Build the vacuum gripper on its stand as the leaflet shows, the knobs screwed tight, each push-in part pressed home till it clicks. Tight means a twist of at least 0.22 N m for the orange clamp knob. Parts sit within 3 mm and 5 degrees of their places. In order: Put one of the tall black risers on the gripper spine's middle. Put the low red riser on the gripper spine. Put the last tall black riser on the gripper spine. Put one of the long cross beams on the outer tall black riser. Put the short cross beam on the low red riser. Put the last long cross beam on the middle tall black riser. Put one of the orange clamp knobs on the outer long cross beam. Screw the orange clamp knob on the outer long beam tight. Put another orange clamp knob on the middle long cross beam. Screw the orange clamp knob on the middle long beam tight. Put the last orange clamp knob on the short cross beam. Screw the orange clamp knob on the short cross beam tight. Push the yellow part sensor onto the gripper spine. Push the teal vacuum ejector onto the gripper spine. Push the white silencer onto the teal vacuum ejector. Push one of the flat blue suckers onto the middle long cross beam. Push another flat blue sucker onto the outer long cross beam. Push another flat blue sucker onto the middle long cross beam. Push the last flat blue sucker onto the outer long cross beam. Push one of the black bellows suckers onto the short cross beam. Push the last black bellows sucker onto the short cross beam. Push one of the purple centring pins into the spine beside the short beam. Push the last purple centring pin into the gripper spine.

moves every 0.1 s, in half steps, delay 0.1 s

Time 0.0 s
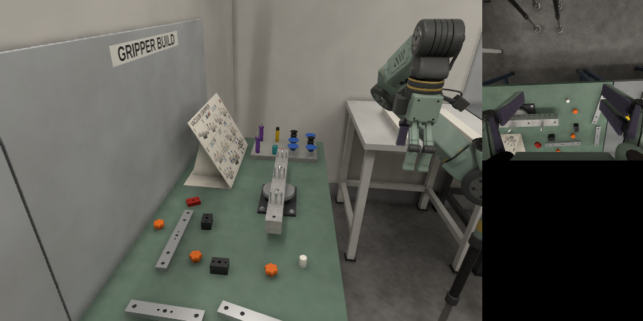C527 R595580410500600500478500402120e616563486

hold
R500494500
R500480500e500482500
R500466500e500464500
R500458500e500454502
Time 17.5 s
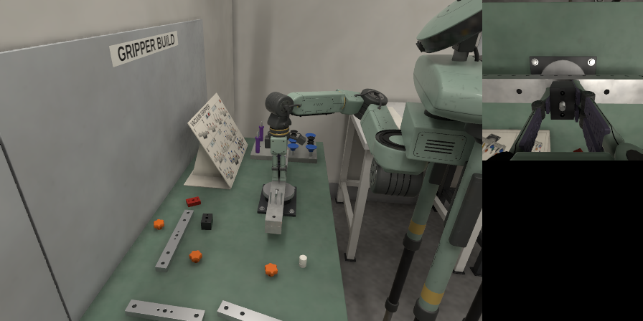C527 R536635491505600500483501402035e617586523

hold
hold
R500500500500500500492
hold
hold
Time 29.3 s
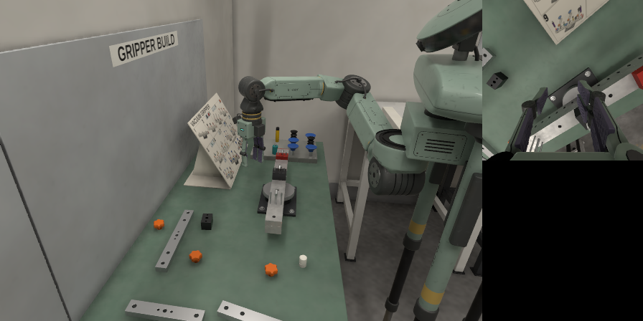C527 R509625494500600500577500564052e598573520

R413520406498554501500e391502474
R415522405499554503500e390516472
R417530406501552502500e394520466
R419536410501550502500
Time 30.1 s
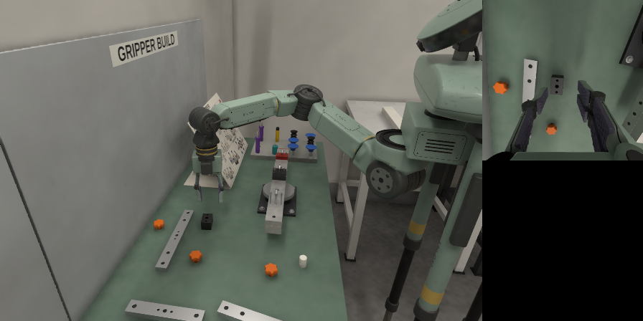C527 R476640458501600500600499499052e554578504

R488550490501508502500
R497536497
R500520500
R500508500
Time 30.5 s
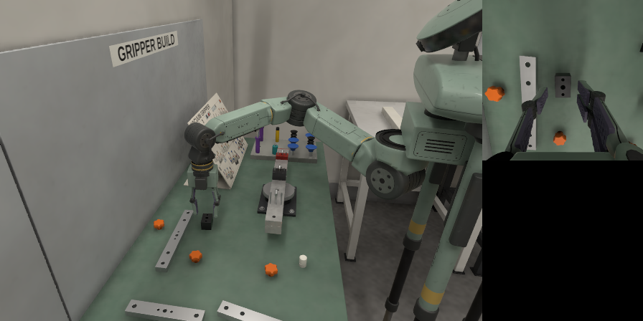C527 R475648456500600500600500495052e551581504

hold
hold
hold
R501508502
R501520502500498500500
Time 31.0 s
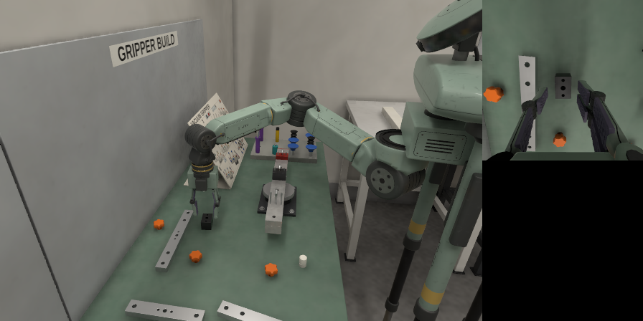C527 R475649456500600500600500495052e551582504

R501530502
R501534502
R500526500
R500518500
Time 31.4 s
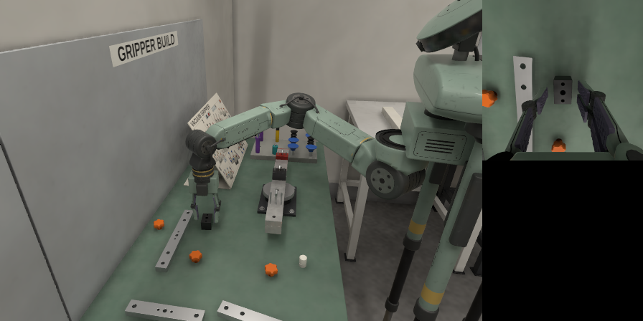C527 R475655457500600500600500496052e551585505

hold
hold
hold
R500500500500500500468
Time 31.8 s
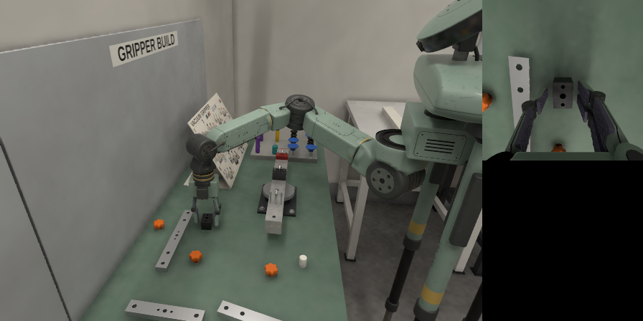C527 R475656457500600500600500496052e551585505

hold
hold
hold
hold
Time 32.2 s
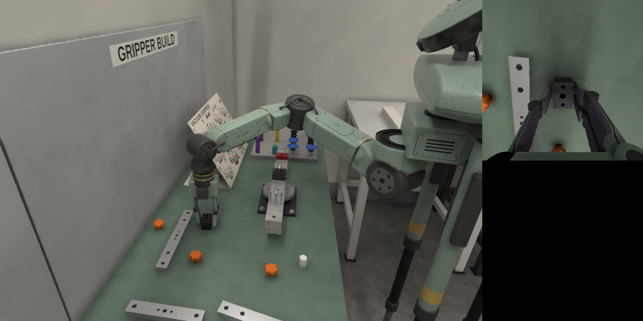C527 R475656457500600500600500496032e551585505

hold
hold
hold
hold
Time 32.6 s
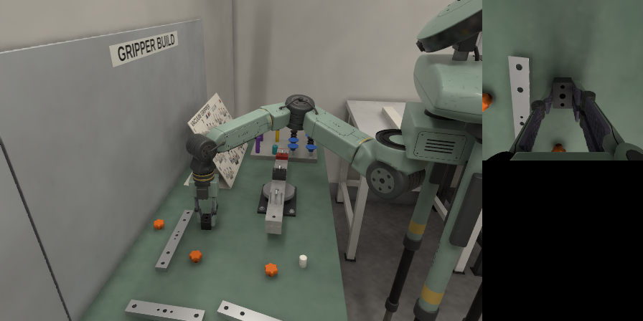C527 R475656457500600500600500496031e551585505

hold
R502486499
R506468500500496500500
R521442499500484500500
R539422497500470500500
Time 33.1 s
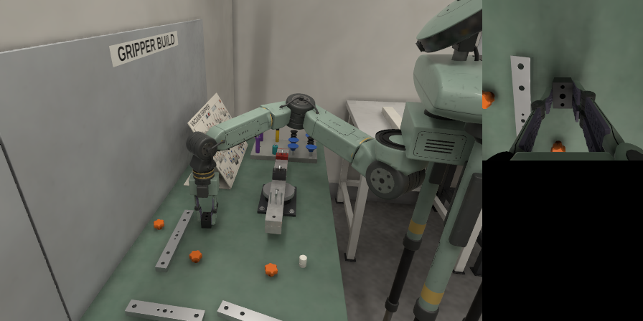C527 R475653456500600500600500497031e551584505

R562410495500454500500e545468520
R576412494499442498500
R587416494499432498500
R595418491499426498500
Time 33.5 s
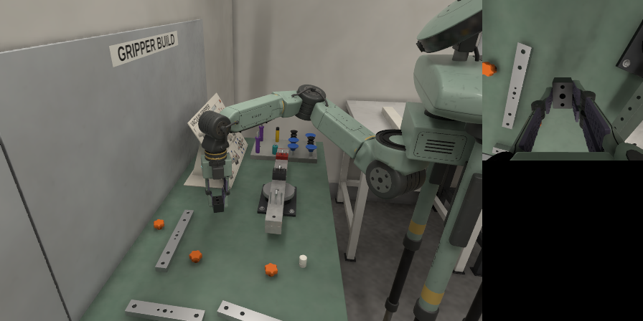C527 R489634455499600500595501532031e564575510

R601422491499424498500
R601428491501422497500
R597434493501424497500
R597440491501424496500e540512522
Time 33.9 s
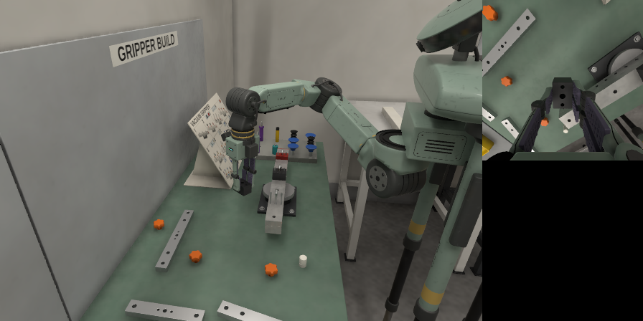C527 R506621454498600500570501571031e574573514

R588456492499432496500e530520519
R576472494499440496500e535510515
R554500497499458498500e539496509
R533522497499474498500e526502508
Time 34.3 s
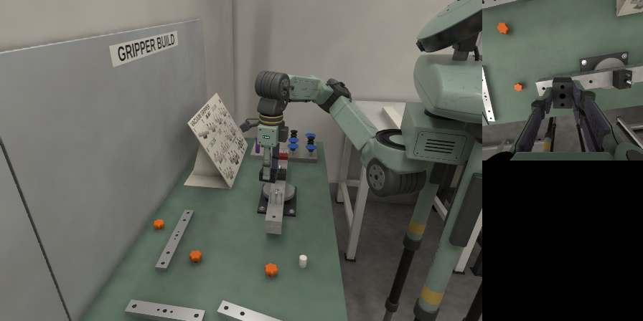C527 R524611452499600500528500596031e582575518

R516530496499488498500
R506524498
R500512500
R500504500
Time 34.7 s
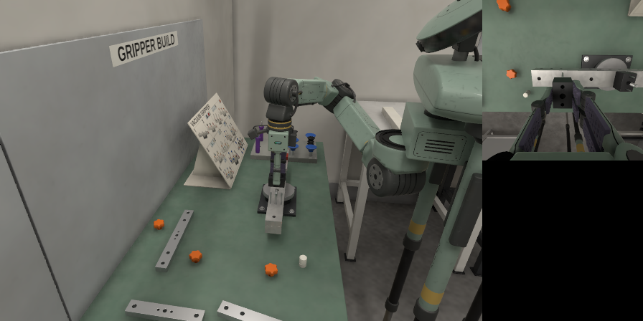C527 R529616452500600500517500599031e586577519

hold
hold
R500508500
R500518500
R500526500
